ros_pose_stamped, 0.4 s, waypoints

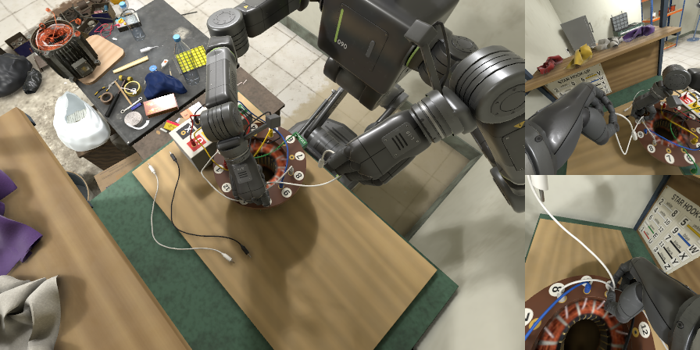R 552 132 182, -23 15 -96, 53 85 0, 1, tips 17 33 107, 20 55 108, 6 43 73, -10 40 65, -21 39 59. L 474 227 415, 16 -38 -91, -98 0 -17, 0, tips 18 -39 107, 19 -52 108, 7 -45 63, -10 -43 56, -22 -42 51. Base. Camera 687 294 832, -23 -29 -93, -74 67 -2
right_pose: {position: {x: 0.5521, y: 0.1318, z: 0.1818}, orientation: {x: -0.271, y: -0.952, z: -0.039, w: 0.134}}
right_gripper: {position: 0.0012}
right_thumb: {thumb_x: 0.0173, thumb_y: 0.0332, thumb_z: 0.1069}
right_index: {index_x: 0.0198, index_y: 0.0552, index_z: 0.1085}
right_middle: {middle_x: 0.0062, middle_y: 0.0435, middle_z: 0.0730}
right_ring: {ring_x: -0.0099, ring_y: 0.0399, ring_z: 0.0653}
right_little: {little_x: -0.0211, little_y: 0.0393, little_z: 0.0586}
left_pose: {position: {x: 0.4738, y: 0.2275, z: 0.4154}, orientation: {x: 0.681, y: -0.702, z: 0.196, w: 0.075}}
left_gripper: {position: 0.0000}
left_thumb: {thumb_x: 0.0177, thumb_y: -0.0393, thumb_z: 0.1072}
left_index: {index_x: 0.0191, index_y: -0.0516, index_z: 0.1083}
left_middle: {middle_x: 0.0067, middle_y: -0.0448, middle_z: 0.0628}
left_ring: {ring_x: -0.0102, ring_y: -0.0428, ring_z: 0.0558}
left_little: {little_x: -0.0217, little_y: -0.0415, little_z: 0.0511}
base: {forward: 0.0000, left: 0.0000, turn_left: 0.000}

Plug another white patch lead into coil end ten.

right_pose: {position: {x: 0.5521, y: 0.1318, z: 0.1816}, orientation: {x: -0.272, y: -0.952, z: -0.039, w: 0.134}}
right_gripper: {position: 0.0004}
right_thumb: {thumb_x: 0.0192, thumb_y: 0.0487, thumb_z: 0.0989}
right_index: {index_x: 0.0217, index_y: 0.0420, index_z: 0.0996}
right_middle: {middle_x: 0.0061, middle_y: 0.0434, middle_z: 0.0690}
right_ring: {ring_x: -0.0099, ring_y: 0.0399, ring_z: 0.0611}
right_little: {little_x: -0.0202, little_y: 0.0393, little_z: 0.0546}
left_pose: {position: {x: 0.4736, y: 0.2274, z: 0.4156}, orientation: {x: 0.681, y: -0.702, z: 0.196, w: 0.075}}
left_thumb: {thumb_x: 0.0206, thumb_y: -0.0571, thumb_z: 0.0945}
left_index: {index_x: 0.0229, index_y: -0.0351, index_z: 0.0959}
left_middle: {middle_x: 0.0067, middle_y: -0.0446, middle_z: 0.0634}
left_ring: {ring_x: -0.0102, ring_y: -0.0428, ring_z: 0.0557}
left_little: {little_x: -0.0213, little_y: -0.0415, little_z: 0.0512}
base: {forward: 0.0001, left: -0.0002, turn_left: 0.000}
